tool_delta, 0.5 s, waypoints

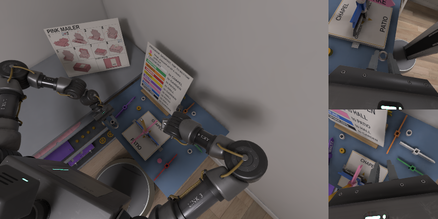R 60 807 262, 4 91 42, 99 0 -11, 22. L -274 889 268, 50 71 -49, -70 0 -72, 25. Base. Camera 961, 2 92 38, 100 -2 0

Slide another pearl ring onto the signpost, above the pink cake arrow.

R500500500 L672454440521500480476 B500500500
